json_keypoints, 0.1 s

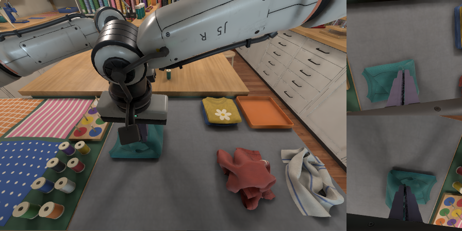R 372 91 941, 19 10 -98, -2 99 10, 4. L 489 95 940, 0 -15 -99, 1 -99 15, 4. Base. Head 0 46. Camera 151 0 1258, 70 0 -72, 0 -100 0
{"right": {"points": [349.4, 78.9, 1058.6, 372.0, 79.1, 940.1, 371.5, 103.4, 942.6]}, "left": {"points": [489.1, 113.9, 1058.5, 488.7, 83.7, 941.8, 488.5, 107.0, 938.2]}, "base": [0.0, 0.0, 0.000], "head": [-0.001, 0.798]}

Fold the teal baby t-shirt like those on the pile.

{"right": {"points": [349.7, 100.5, 1054.0, 372.4, 101.4, 935.4, 371.9, 128.0, 938.6]}, "left": {"points": [489.3, 139.2, 1053.8, 488.9, 106.1, 937.7, 488.7, 131.9, 933.3]}, "base": [0.1, 0.0, 0.000], "head": [-0.001, 0.800]}
